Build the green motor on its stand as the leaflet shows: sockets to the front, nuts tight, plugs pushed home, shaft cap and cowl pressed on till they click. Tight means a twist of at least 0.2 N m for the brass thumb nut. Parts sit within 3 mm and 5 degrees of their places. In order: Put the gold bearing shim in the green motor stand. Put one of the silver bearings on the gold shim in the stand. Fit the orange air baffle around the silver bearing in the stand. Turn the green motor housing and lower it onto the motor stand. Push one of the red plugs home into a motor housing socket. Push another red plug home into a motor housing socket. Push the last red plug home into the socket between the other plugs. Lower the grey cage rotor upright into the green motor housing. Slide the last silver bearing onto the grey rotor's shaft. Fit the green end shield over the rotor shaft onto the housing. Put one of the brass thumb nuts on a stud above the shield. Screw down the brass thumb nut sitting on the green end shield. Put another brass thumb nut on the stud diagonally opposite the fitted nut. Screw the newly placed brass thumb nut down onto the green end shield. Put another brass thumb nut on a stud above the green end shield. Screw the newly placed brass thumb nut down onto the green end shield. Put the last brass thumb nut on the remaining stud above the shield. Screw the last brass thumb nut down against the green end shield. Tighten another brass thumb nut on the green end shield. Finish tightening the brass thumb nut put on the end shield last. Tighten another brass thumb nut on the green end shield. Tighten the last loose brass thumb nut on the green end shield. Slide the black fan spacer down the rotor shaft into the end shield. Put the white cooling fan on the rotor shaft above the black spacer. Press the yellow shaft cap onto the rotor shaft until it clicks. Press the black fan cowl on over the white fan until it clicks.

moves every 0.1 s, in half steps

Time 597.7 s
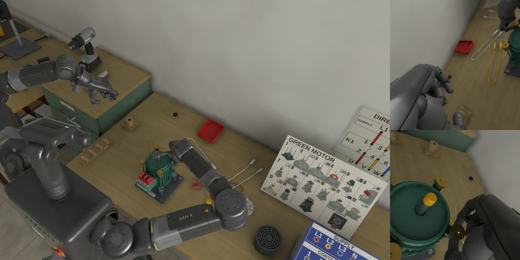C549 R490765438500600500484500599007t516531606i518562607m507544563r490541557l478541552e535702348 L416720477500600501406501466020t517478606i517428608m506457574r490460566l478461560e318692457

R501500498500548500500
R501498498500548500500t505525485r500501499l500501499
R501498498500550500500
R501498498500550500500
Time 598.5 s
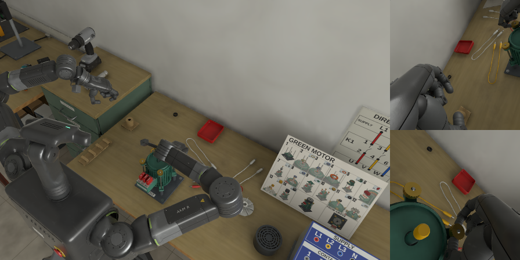C549 R490765438500600501542499591008t517531606i518563607m507545562r490542556l478542551e531699356 L416720477500600501406501466020t517478606i517428608m506457574r490460566l478461560e318692457

hold
Rt503522488i504479487
Rt501510496i501490496
Rt500499500i500499500
Rt500499500i500501500
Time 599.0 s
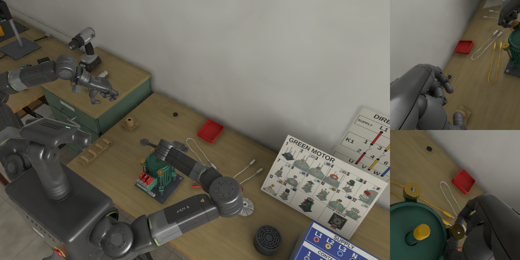C549 R490764438500600500541499591009t517530607i518564608m507545562r490542556l478542551e531699357 L416720477500600501406501466020t517478606i517428608m506457574r490460566l478461560e318692457

R501500498t500498499
Rt500498500i500501499
Rt500496500i500504499m500500501
Rt499493500i499507500m500499505r500498503l500499501
Ri499506500m500498507r500498506l501498505
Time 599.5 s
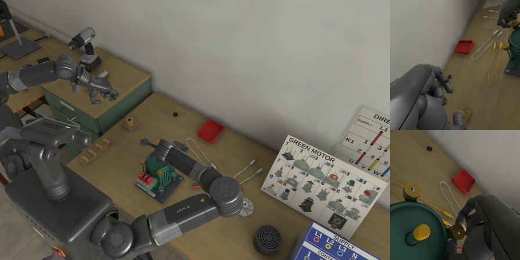C549 R490765438500600500541500591017t517525607i518569608m507544564r490542557l478542551e531699357 L416720477500600501406501466020t517478606i517428608m506457574r490460566l478461560e318692457

Rt500498500i499503500m500498507r500498505l501497505
Rm499500506l501499506
Ri500499500m499501505r500500502
Rr500500502l500500503
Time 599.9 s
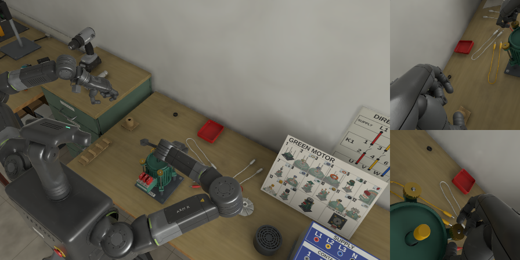C549 R490765438500600500541500591020t517522607i517571608m506543572r490540562l479539557e531699357 L416720477500600501406501466020t517478606i517428608m506457574r490460566l478461560e318692457

Rr500500502
Rr500500502
R501498498500498500500r500500502l500500501e498492499
R501498498500474500500r500500502e503496484
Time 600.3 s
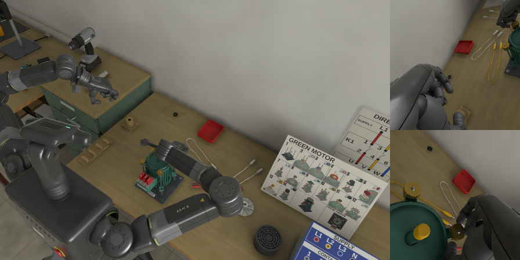C549 R490765438500600500539500592019t517523607i517571608m506544574r490540565l478539559e531699357 L416720477500600501406501466020t517478606i517428608m506457574r490460566l478461560e318692457

R500498500500442500500
R501498498500424500500
R501496498500420500500
R501498498499422502500
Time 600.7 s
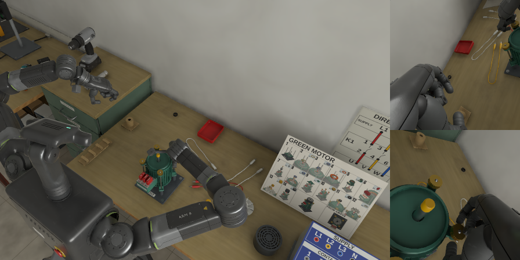C549 R489765438501600499488501599019t517523607i517571608m506544574r490540566l478539560e534700349 L416720477500600501406501466020t517478606i517428608m506457574r490460566l478461560e319693457

R502498501501424503500e508512488
R500496500504444502500
R500496500502472501500
R501500498500492500500
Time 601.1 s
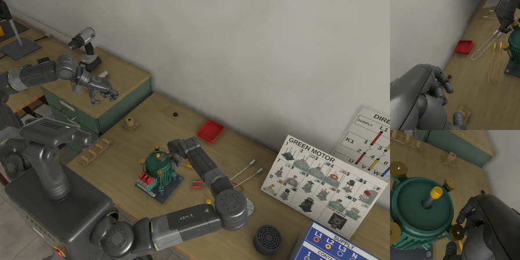C549 R489765438500600500456500590019t517523607i517571608m506544574r490540566l478539560e535702348 L416720477500600501406501466020t517478606i517428608m506457574r490460566l478461560e318692457

hold
Rt500501500
Rt501505500i501495500
hold
Rt500504500i500495500
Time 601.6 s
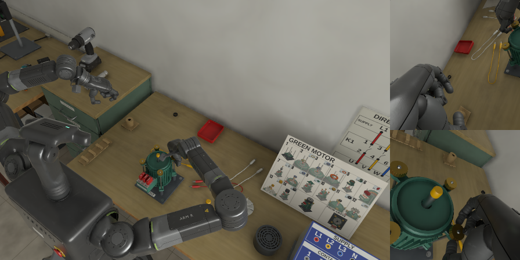C549 R490765438500600500457500590014t517526607i518567608m506544574r490540566l478539560e535703348 L416720477500600501406501466020t517478606i517428608m506457574r490460566l478461560e318692457

Ri500495500
Rt499497500i500495500
R499498497i501495500
Rt500505498i501494497r500500499l501500499
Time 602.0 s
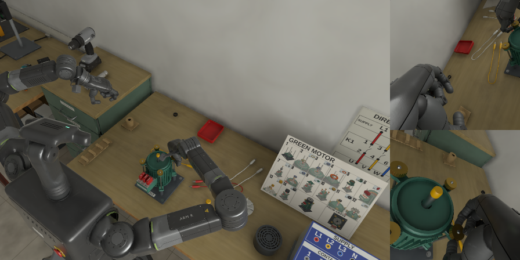C549 R489765438500600500457500590013t517525607i518564608m506543574r490540566l478539560e535703348 L416720477500600501406501466020t517478606i517428608m506457574r490460566l478461560e318692457

Rt502517493i503486491m500500497r500500497l501500498
Rt503526488i505479485l501500497
Rt503525487i505478485m501500497r500500497
Rt504525487i505477485m501500497r500500497l501500497
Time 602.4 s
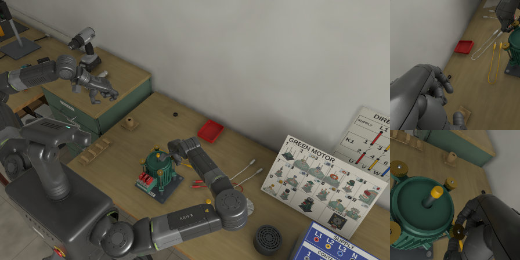C549 R489765438500600500457500590008t516530605i518562606m506543571r490540563l479539557e535703348 L416720477500600501406501466020t517478606i517428608m506457574r490460566l478461560e318692457

Rm500500497r500500497
Rm500500497r500500497l500500498
Ri505476485m500500497r500501497l500500498
hold
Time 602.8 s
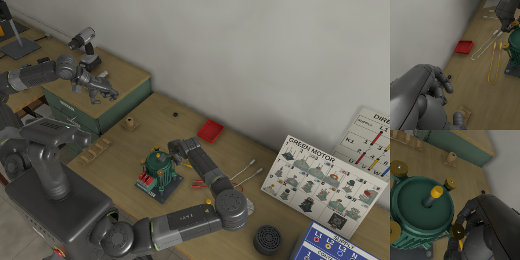C549 R490765438500600500457500590007t517530606i518562607m506544567r490540559l479539554e535703348 L416720477500600501406501466020t517478606i517428608m506457574r490460566l478461560e318692457

R499496497500512500500t503524486m500500497r500501498l500501498
R499496497500532500500
R499498497501544498500
R499498497501548498500m500501498r499501499l500501499
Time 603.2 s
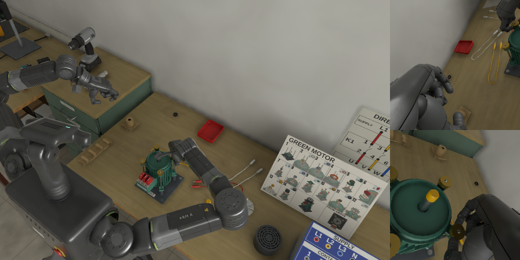C549 R490765438500600500474500597007t517530606i518562607m507544564r490541557l479540552e534700348 L416720477500600501406501466020t517478606i517428608m506457574r490460566l478461560e318692457

R499498497500548500500
R501498498500550500500e493484516
R501498498500550500500r500501499l500501499
R499498497500548500500
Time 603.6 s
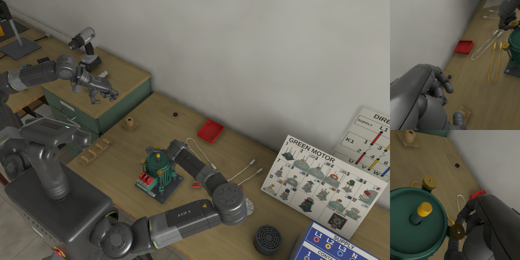C549 R490765438500600500509500600008t517531606i518562607m507545563r490542557l478541551e533698351 L416720477500600501406501466020t517478606i517428608m506457574r490460566l478461560e318692457

R499498497500548500500
R499498497500548500500
R499498497500536500500
R501498498500518500500
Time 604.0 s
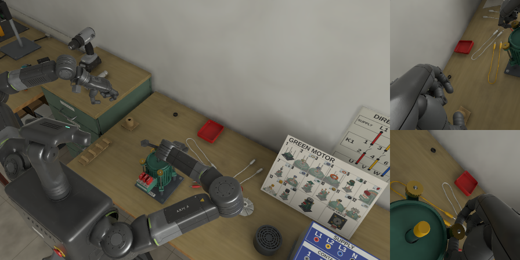C549 R490765438500600500539500592008t517531606i518563607m507545563r490542556l478542551e531697356 L416720477500600501406501466020t517478606i517428608m506457574r490460566l478461560e318692457

hold
hold
Rt503518490i504482490r500501500
Rt501505498i501494498r500501500
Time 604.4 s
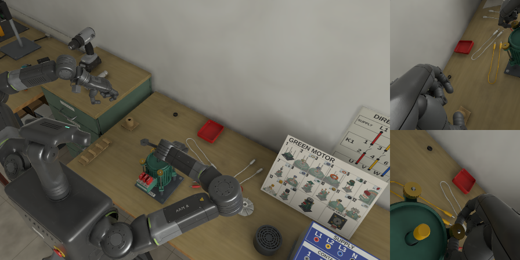C549 R490765438500600500541500591008t517531606i518563607m507545563r490542556l478542551e531697357 L416720477500600501406501466020t517478606i517428608m506457574r490460566l478461560e318692457

Rt500499500i501500500r500499500
Rt499498500i500501500r500499500
Ri500501499
Rt499498499i499501499
Rt499494499i499506499m500499502r500500502l500499501
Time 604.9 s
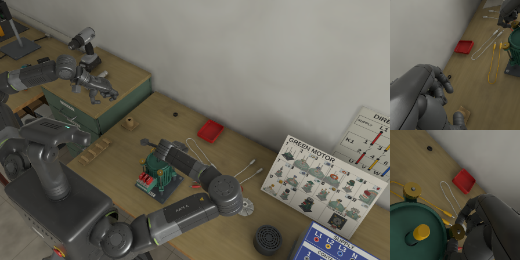C549 R490765438500600500541500591012t517528607i518565608m507545563r490542556l478542551e531697357 L416720477500600501406501466020t517478606i517428608m506457574r490460566l478461560e318692457

Rt499493500i499507500m500499506r500500504l500498504
Rt500495500i499505500m500499508r500499503l501497504
R499498497t501499500i500501500m500499507r500499506l501499505
Rt501501500m500500505r500500504
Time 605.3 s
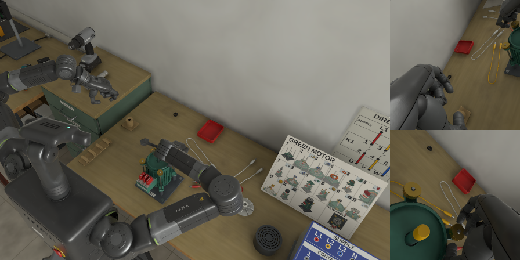C549 R490765438500600500541500591021t516521606i517571607m507543571r490541560l478539555e531697357 L416720477500600501406501466020t517478606i517428608m506457574r490460566l478461560e318692457

Rm500501503r500500504l500500503
Rm500501502
Rt500501500r500500502l500500502
Rr500500502
R501498498500492500500l501500501
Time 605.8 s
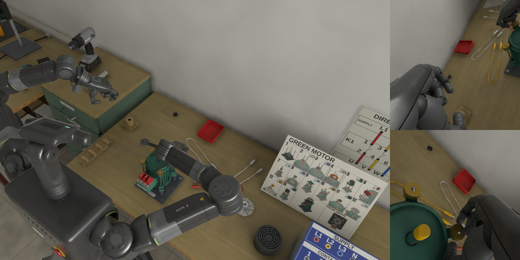C549 R490765438500600500541500591019t517523606i517571607m507544574r490541565l478539559e531697357 L416720477500600501406501466020t517478606i517428608m506457574r490460566l478461560e318692457

R501498498500464500500r500499501e506498476
R501498498500436500500
R501498498500422500500
R501496498502422501500
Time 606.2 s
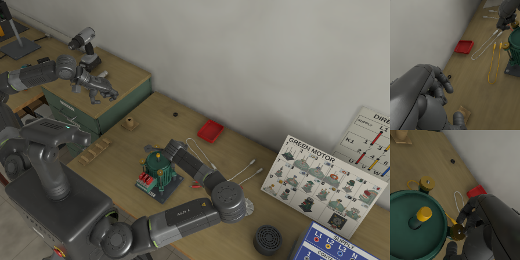C549 R489765438500600499505501600019t517523606i517571607m507544574r490540566l479539559e533698351 L416720477500600501406501466020t517478606i517428608m506457574r490460566l478461560e318692457

R501498498502424501500
R500498500502428501500
R500498500502452501500
R500496500502478501500
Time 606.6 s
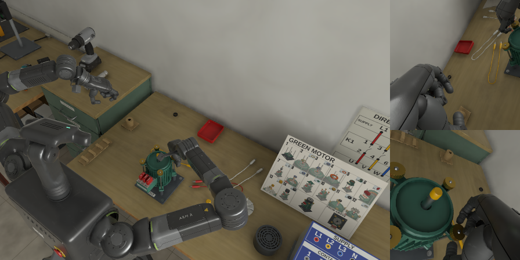C549 R489765438500600500459500591019t517523606i517571607m507544574r490540566l479539559e534701348 L416720477500600501406501466020t517478606i517428608m506457574r490460566l478461560e318692457

hold
hold
Rt500501500i500499500
Rt501505500i501495500
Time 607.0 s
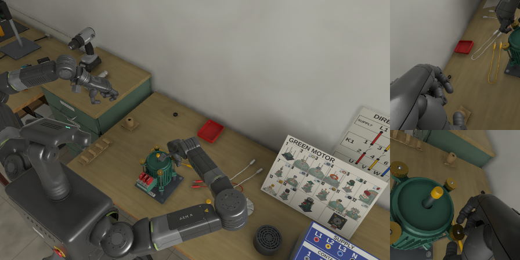C549 R489765438500600500456500590018t517524606i517570607m507544574r490540566l479539559e535702348 L416720477500600501406501466020t517478606i517428608m506457574r490460566l478461560e318692457

hold
Ri501496500
R501498498i500496500
Rt500497500i500496501
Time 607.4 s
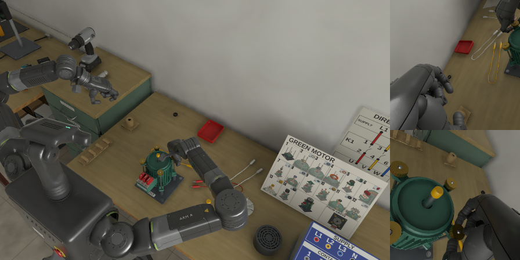C549 R489765438500600500456500590012t517527606i518565608m507544574r490540566l479539559e535702348 L416720477500600501406501466020t517478606i517428608m506457574r490460566l478461560e318692457

Rt500498500i499500500
Rt500507497i501493496m500500499r500500499l500500499
Rt501518493i503484491m500500497r500500497l500500498
Rt503526487i505477485l500500497
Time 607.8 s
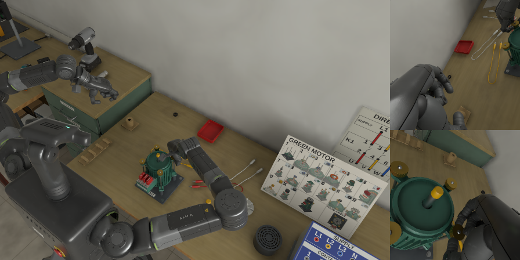C549 R489765438500600500456500590009t518529605i518562606m507544572r490540564l479539558e535702348 L416720477500600501406501466020t517478606i517428608m506457574r490460566l478461560e318692457

Rm500500497r500500497
Rt503525487i505477486m500500497r500500497l501501497
Rm500500497r500500497
Rm500500497r500500497l501501498
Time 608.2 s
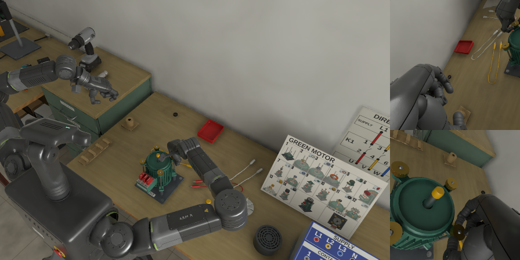C549 R489765438500600500456500590007t518531606i518562607m507544568r490540561l479540555e535702348 L416720477500600501406501466020t517478606i517428608m506457574r490460566l478461560e318692457

Rt502524486m500500497r500500497l500500498
R503498499500502500500e497492501
R503498499500516500500m500500497r500501498l500500498e496480500
R503498499500534500500
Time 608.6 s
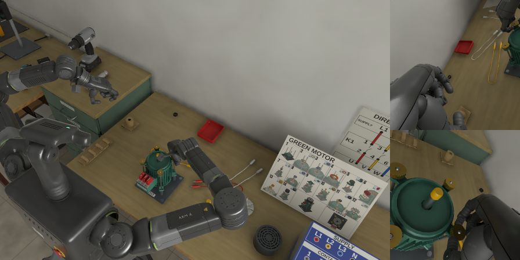C549 R489765438500600500463500593007t518531606i518562607m507544565r491540558l479540552e534700348 L416720477500600501406501466020t517478606i517428608m506457574r490460566l478461560e318692457

R503498499500546500500
R503498499500550500500m500501498r499501499l500501499
R503500499500548500500
R503498499500548500500
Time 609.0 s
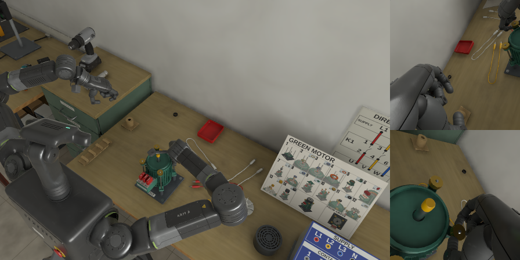C549 R489765438500600500497500600007t518531606i518562607m507545562r490541557l478541551e533697349 L415720477500600501406501466020t517478606i517428608m506457574r490460566l478461560e319693457

R503498497500548500500r500501499l500501499
R503500497500550500500
R503500497500550500500
R503498497500548500500
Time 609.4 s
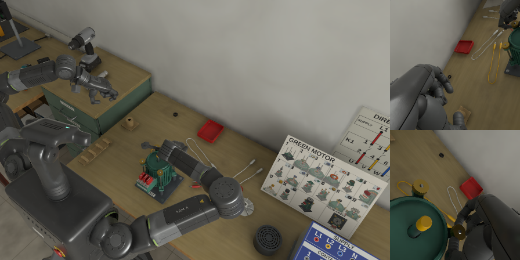C549 R489765438500600500531500595007t516531606i518562607m507545562r490542556l478542551e531696354 L415720477500600501406501466020t517478606i517428608m506457574r490460566l478461560e319693457

R505498498500532500500
R506500496500516500500
R503498497500498500500
hold
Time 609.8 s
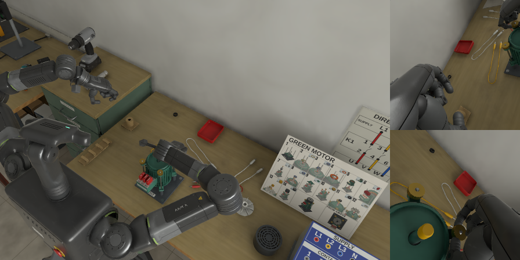C549 R489765438501600501538499592007t514532606i519562607m507545562r490542556l478542551e530696357 L415720477500600501406501466020t517478606i517428608m506457574r490460566l478461560e319693457

hold
hold
Rt507524485r500501499
R501498498500500500500
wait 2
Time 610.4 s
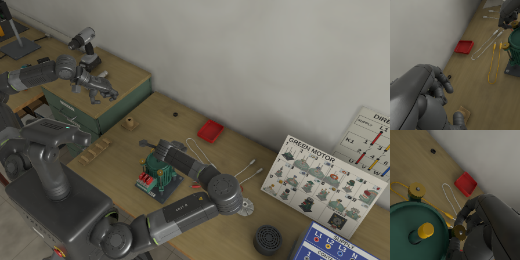C549 R489765438501600501538499593007t515532606i519562607m507545562r490543555l478542550e530696357 L416720477500600501406501466020t517478606i517428608m506457574r490460566l478461560e319693457

hold
R501498498500500500500
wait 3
R501498498500500500500
Rt508524485
hold
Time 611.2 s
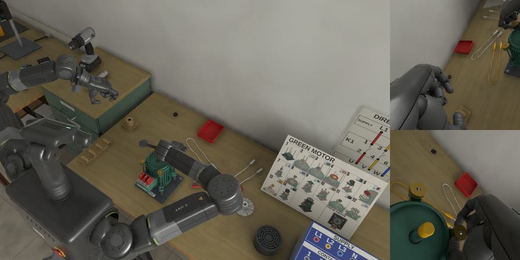C549 R488765438501600501537499593006t516532606i519562607m507545562r490543555l478542550e530696357 L416720477500600501406501466020t517478606i517428608m506457574r490460566l478461560e319693457

hold
hold
hold
Rt504516493i503485492
Rt501504498i501496498
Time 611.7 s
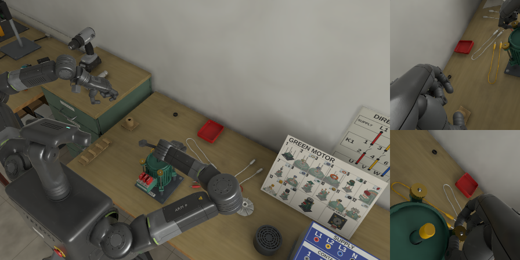C549 R488764438501600501536499593005t517533606i518561607m507545562r490543555l478542550e530696357 L415720477500600501406501466020t517478606i517428608m506457574r490460566l478461560e319693457

Rt500499500i501500500
Rt500498500i501500500
Rt500497499i500500499
Rt500497499i500501499
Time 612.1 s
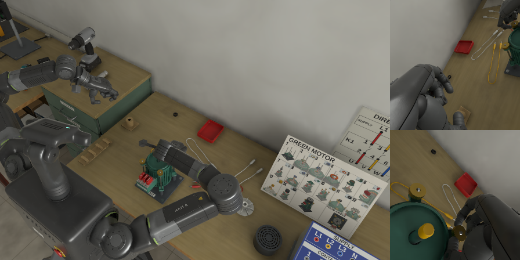C549 R488764438501600501537499593009t517530606i519564607m507545562r490543555l478542550e530696357 L416720477500600501406501466020t517478606i517428608m506457574r490460566l478461560e319693457

Rt500493500i499506499m500499503r500499502l500499501
Rt499490502i498509500m500498507r500498506l501498505
Rt500490502i498508500m500498507r500499504l500498504
Rt500493501i499503501m500499507r500497504l501498506
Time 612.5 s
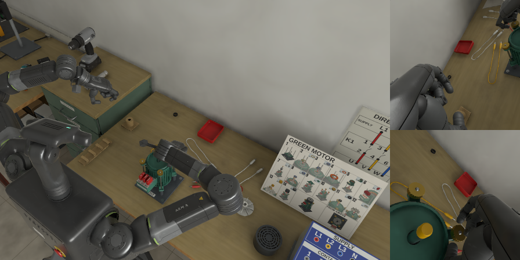C549 R489764438501600501537499593022t515521606i517572607m507543569r490541560l478540555e530696357 L416720477500600501406501466020t517478606i517428608m506457574r490460566l478461560e319693457

Rm500501505r500499505
Rt502498500l501500504
Rm500501502r500501503l500500502
Rt503500501r500500502
Rr500500501l500500501
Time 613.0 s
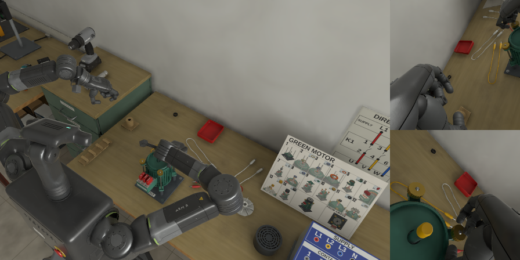C549 R489764438501600501537499593024t515519606i517572608m507544574r490540565l479539559e530696357 L416720477500600501406501466020t517478606i517428608m506457574r490460566l478461560e319693457

R499498497500492500500t503501501
R501500498499466502500t503501500
R503500499499438502500t503502500
R503500497500426500500e515508456
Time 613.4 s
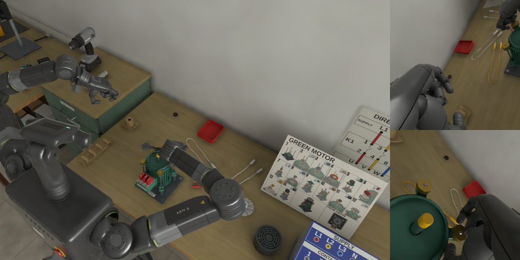C549 R489765438500600500515500599023t518520607i517572608m507544574r490540566l479539560e532697352 L416720477500600501406501466020t517478606i517428608m506457574r490460566l478461560e319693457

R503498497502424501500t499502500
R503496499502426501500
R502496501502432501500t498501500
R502496501502458501500
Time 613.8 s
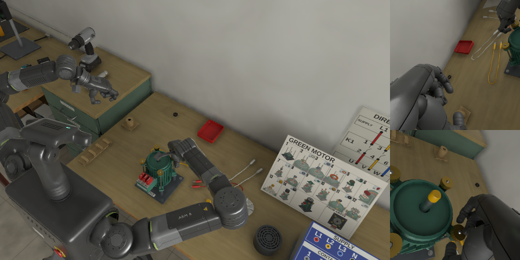C549 R489765438500600500463500593021t517522607i517572608m507544574r490540566l479539560e534700348 L416720477500600501406501466020t517478606i517428608m506457574r490460566l478461560e318693457

hold
hold
hold
hold
R503500499
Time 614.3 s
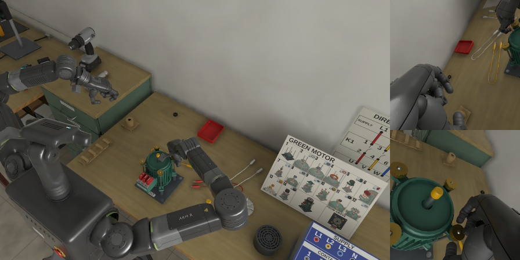C549 R489765438500600500457499590020t517522607i517572608m507544574r490540566l479539560e534701348 L416720477500600501406501466020t517478606i517428608m506457574r490460566l478461560e318693457

hold
hold
hold
Rt501505500i501495500
hold
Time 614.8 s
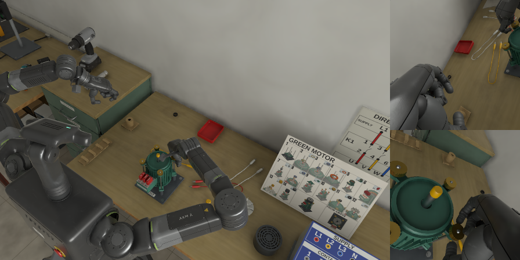C549 R490765438500600500457500590017t517524607i517569608m507544574r490540566l479539560e534701348 L416720477500600501406501466020t517478606i517428608m506457574r490460566l478461560e319693457

Ri500495500
Ri500495500
Rt500501500i500495500
Rt499496500i501495500
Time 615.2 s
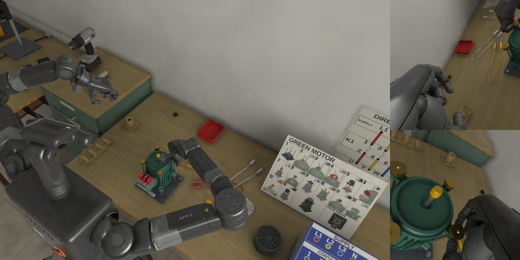C549 R490765438500600500457499590012t517527607i517564608m507544574r490540566l479539560e534701348 L416720477500600501406501466020t517478606i517428608m506457574r490460566l478461560e319693457

Rt500503498i501495497l500500499
Rt501514494i503486492m500500498r500501498l500500498
Rt503524488i505479485m500500497r500500497l501500497
Rt503524488i505478485m500500497
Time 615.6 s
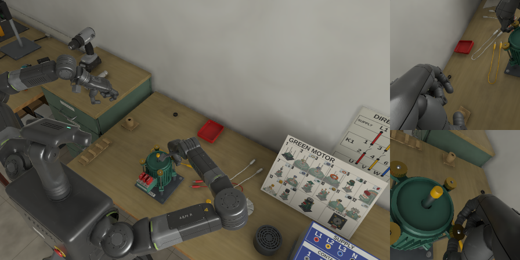C549 R489765438500600500457500590009t518529605i518562606m507544572r490540564l479539557e534701348 L416720477500600501406501466020t517478606i517428608m506457574r490460566l478461560e319693457

Rt503524488i505477486m500500497r500500497l501501497
Rm500500497r500500497
Rt502525487i505477486m500500497l500500498
Ri505476484m500500497r500500497l500500498
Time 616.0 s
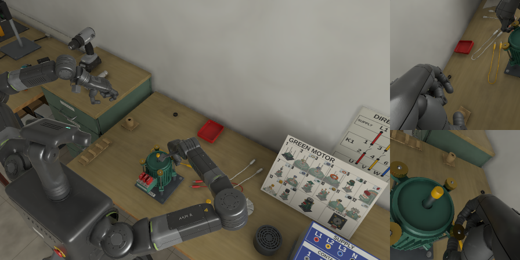C549 R489765438500600500457500590008t518530606i518562607m507544568r491540561l479540555e534701348 L416720477500600501406501466020t517478606i517428608m506457574r490460566l478461560e318693457

Rm500500497l500500498
R503496499500506500500
R503496499500518500500m500500497r499501498l500501498
R503498499500528500500e496478500
